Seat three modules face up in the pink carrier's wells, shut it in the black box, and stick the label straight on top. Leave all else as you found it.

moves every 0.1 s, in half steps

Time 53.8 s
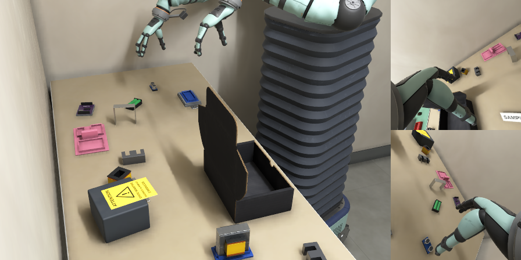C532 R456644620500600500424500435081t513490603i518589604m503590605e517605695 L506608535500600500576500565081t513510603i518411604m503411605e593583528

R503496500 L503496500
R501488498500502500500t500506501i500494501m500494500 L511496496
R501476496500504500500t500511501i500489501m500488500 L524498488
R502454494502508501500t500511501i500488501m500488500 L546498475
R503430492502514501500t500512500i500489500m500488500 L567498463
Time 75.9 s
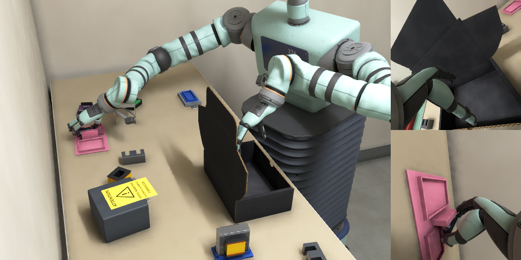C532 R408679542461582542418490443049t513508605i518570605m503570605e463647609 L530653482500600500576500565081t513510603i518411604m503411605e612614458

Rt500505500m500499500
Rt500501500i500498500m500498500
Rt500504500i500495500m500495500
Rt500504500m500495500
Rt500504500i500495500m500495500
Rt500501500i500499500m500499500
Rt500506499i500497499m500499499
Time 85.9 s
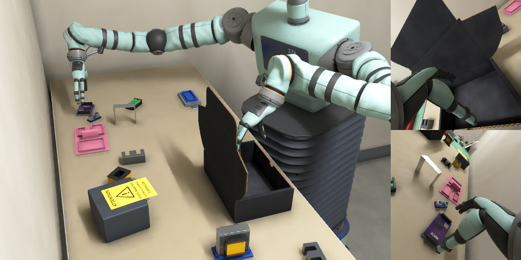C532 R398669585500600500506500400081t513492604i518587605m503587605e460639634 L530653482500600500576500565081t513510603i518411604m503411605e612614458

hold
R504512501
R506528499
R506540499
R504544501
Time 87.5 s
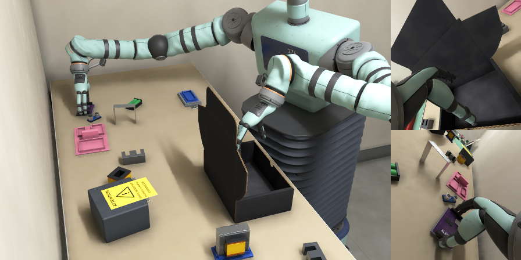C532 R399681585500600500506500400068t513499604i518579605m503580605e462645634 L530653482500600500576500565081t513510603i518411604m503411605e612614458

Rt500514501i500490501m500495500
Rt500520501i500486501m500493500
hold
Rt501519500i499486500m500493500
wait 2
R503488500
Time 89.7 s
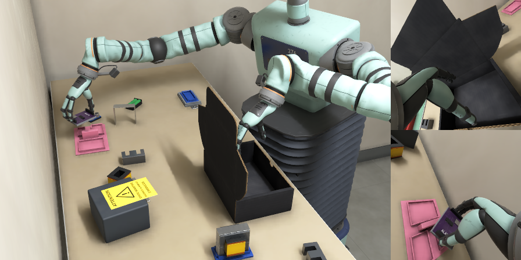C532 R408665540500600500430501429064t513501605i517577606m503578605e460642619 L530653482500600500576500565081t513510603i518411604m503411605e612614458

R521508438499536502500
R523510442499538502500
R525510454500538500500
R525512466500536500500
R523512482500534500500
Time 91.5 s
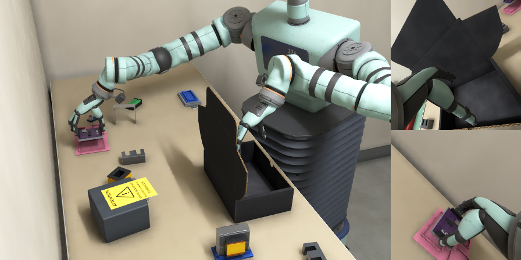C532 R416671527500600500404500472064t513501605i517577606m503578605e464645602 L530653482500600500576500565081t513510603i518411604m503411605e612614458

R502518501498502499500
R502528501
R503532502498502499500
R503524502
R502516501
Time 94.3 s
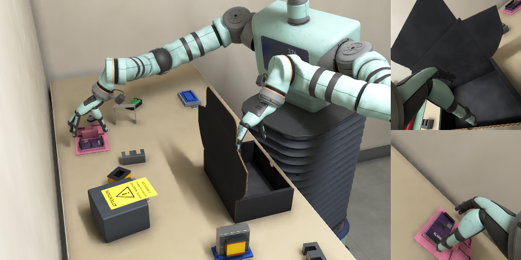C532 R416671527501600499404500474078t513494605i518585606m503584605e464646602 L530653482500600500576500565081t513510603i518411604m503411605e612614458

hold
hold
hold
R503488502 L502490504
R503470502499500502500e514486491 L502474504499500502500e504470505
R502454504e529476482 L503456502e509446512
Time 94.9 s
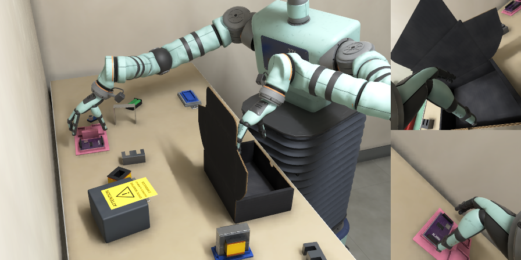C532 R416669527500600499404500474078t513494605i518585606m503584605e465645602 L530651482500600500576500565081t513510603i518411604m503411605e612611458

R505446504e538468476 L505448504e508442513
R505458504e538470473 L504456505e503452512
R502474501e538474473 L500470500e502462511
R500494500e533492472 L497488498501500498500e498480506
R500504500e520506480 L497500498
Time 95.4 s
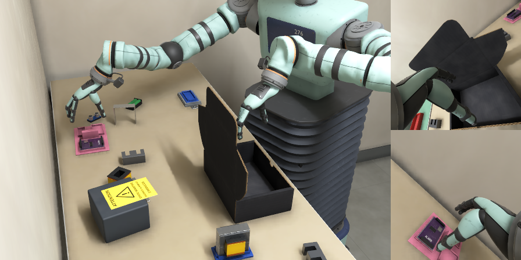C532 R416659528500600499404500474078t513494605i518585606m503585605e475638596 L531641482500600500576500565081t513510603i518411604m503411605e614598461

Re506508489
hold
R503492502500500500500
Rm500499500
R502494507497498498500t500506500i500495500m500493500
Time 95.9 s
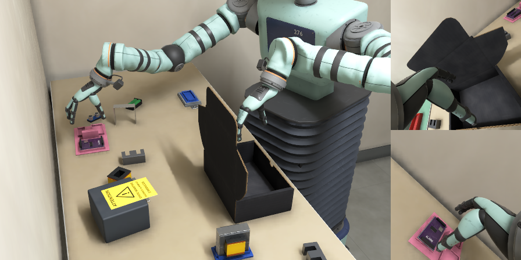C532 R416660527501600499404500474078t513494605i518585606m503584605e476640595 L530642482500600500576500565081t513510603i518411604m503411605e614599461

R501496516494496495500t500511500i500489500m500488500
R500494530487492490500t500511500m500488500
R503490547482488484500t500509499i500491499m500489500
R508482566480490480500t500503500i500498500m500495500
R513474582480494480500t500504500i500496500m500496500 L502496504
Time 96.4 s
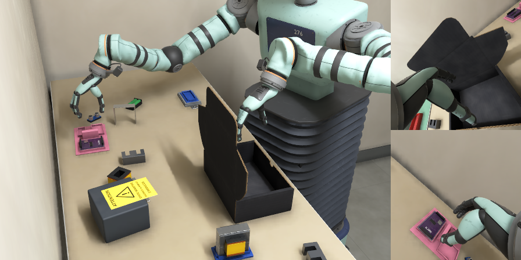C532 R417658537512598487406507466051t513507605i518572605m503570605e474645605 L530642482500600500576500565081t513510603i518411604m503411605e614599461

R522468591484504481500i500498500m500499500
R531464596490514480500t500499500i500501500
R538462596496522482500t500499500i500500499
R545462593502526487500t500507500i500495500m500497500e499512554
R550466590509528492500t500502500i500497500m500499500e486490582
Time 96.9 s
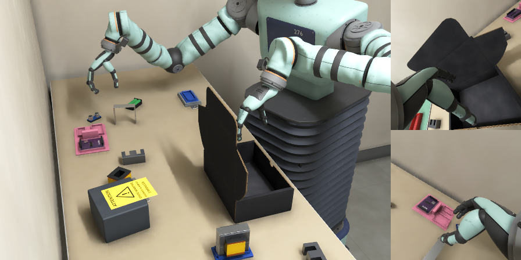C532 R426649561524594476404518478048t513508605i518570605m503568605e475652620 L530642482500600500576500565081t513510603i518411604m503411605e614599461

R552474584512532494500t500505499i500497500m500498499e474458618
R551488575514534498500t500499500i501500500m500501500e474432628
R548500566517534500500i501500500e481418616
R540514557518534503500i500501500e489418592
R533526550519532504500e495428566
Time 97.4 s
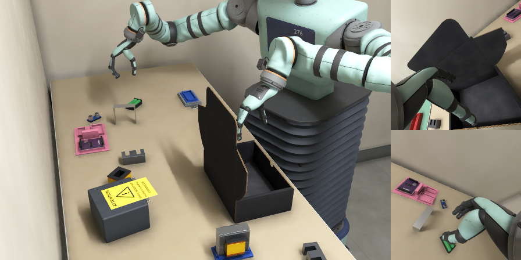C532 R438648581516597482402518511044t513511605i518568605m503568605e471635651 L530642482500600500576500565081t513510603i518411604m503411605e614599461

R523540542518532506500e498442543
R514550538518532509500
R506560535517528510500e498480509
R500564530516526512500e497492500
R498556523513520510500
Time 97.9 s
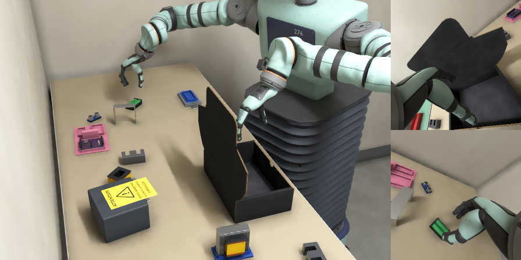C532 R441664591504600495408505540045t513510605i518568605m503568605e470626658 L530642482500600500576500565081t513510603i518411604m503411605e614599461

R496538515510512507500
R500520507
R502506504
R502498501502500501500
hold
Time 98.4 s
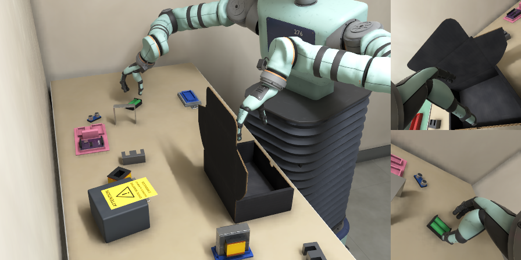C532 R440670593500600500411500545045t513510605i518568605m503568605e470628657 L530642482500600500576500565081t513510603i518411604m503411605e614599461

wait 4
R503496500
hold
hold
R503512500
R503530500
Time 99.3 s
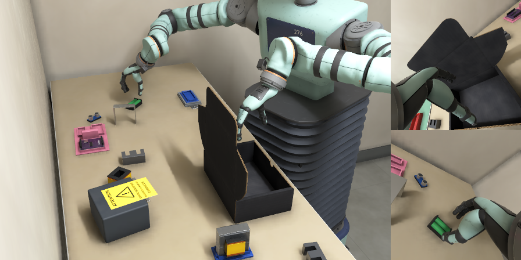C532 R440671593500600500411500545045t513510605i518568605m503568605e470629657 L530642482500600500576500565081t513510603i518411604m503411605e614599461

R503542500
R501546498
R501534498
R503516500
R503506502
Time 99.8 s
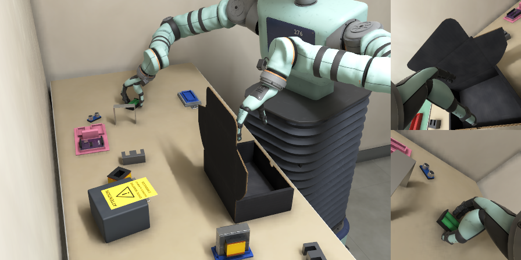C532 R440681593500600500411500545045t513510605i518568605m503568605e472635656 L530642482500600500576500565081t513510603i518411604m503411605e614599461

hold
R502496501
Rt500503500i500497500m500497500
Rt500508500i500492500m500495500
Rt500510500i500490500m500495500
Rt500505500i500495500m500495500
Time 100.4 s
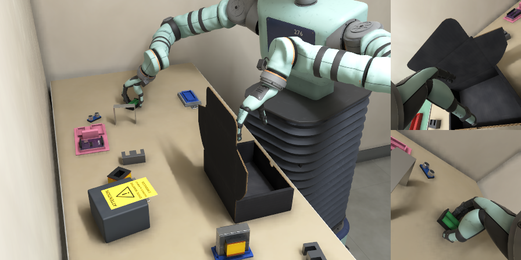C532 R440682593500600500411500545034t513516605i518562605m503564605e473636656 L530642482500600500576500565081t513510603i518411604m503411605e614599461

Rt500505500i500498500m500495500
Rt500501500m500499500
Rt500507498i500495499m500499499
Rt501513497i500491498m500498499
Rt501517495i500489497m500495498
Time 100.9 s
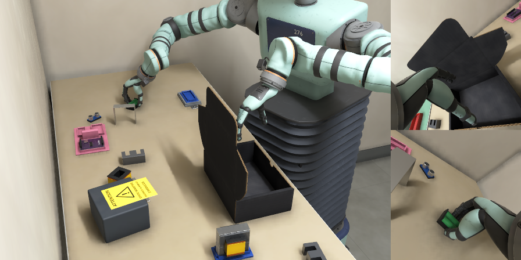C532 R440682593500600500411500545028t513520604i518560605m503561605e473635656 L530642482500600500576500565081t513510603i518411604m503411605e614599461

Rt501515496
Rt502515496i499488497m500494498
hold
hold
R502488501m501495499
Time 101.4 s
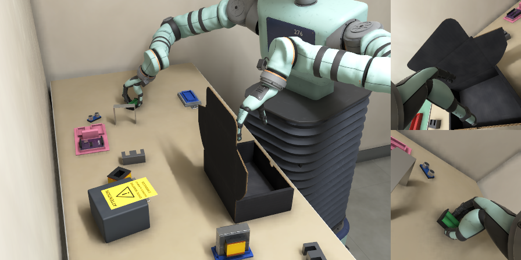C532 R440682593500600500411500545027t513520604i517559605m503560604e473636656 L530642482500600500576500565081t513510603i518411604m503411605e614599461

R500478497498500499500
R491464488498496499500
R482450477500488500500e490494480
R470440460500480500500
R461438446500474500500
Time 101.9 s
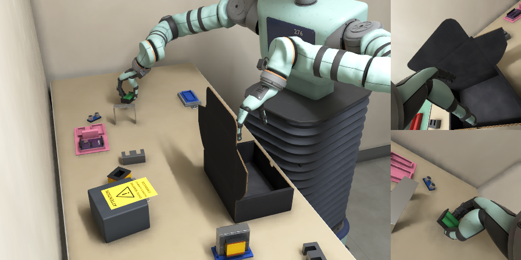C532 R436672587501600500407501537027t513520604i517559605m504560605e470633653 L530642482500600500576500565081t513510603i518411604m503411605e614599461

R457442438499468502500
R457448433499464502500
R463464430499464502500
R466480425499464502500
R467500423499462502500
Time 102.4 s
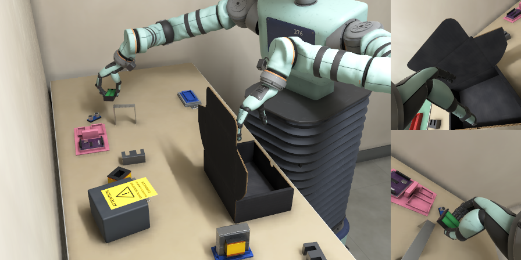C532 R424661569501600500400501506027t513520604i517559605m504560605e466633638 L530642482500600500576500565081t513510603i518411604m503411605e614599461

R470518423499462502500
R474532431499466502500
R477538440499470502500
R484532458498476503500
R491524476498484503500
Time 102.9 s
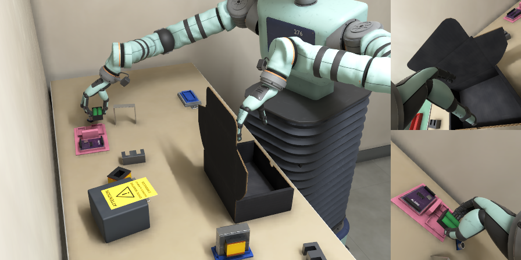C532 R417669551501600501403501477027t513520604i517559605m504560605e467637626 L530642482500600500576500565081t513510603i518411604m503411605e614599461

R496512489
hold
hold
R503496502
R503498502
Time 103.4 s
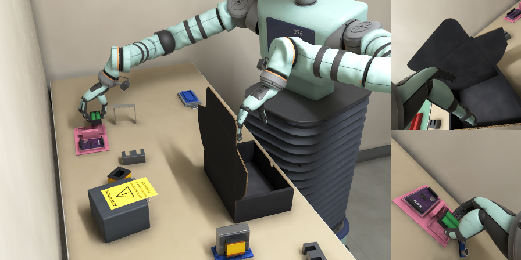C532 R416671550500600500404500474027t513520604i517559605m504560605e467637625 L530642482500600500576500565081t513510603i518411604m503411605e614599461

R502506501
R502514501
R503524502
R503532502
R503526502
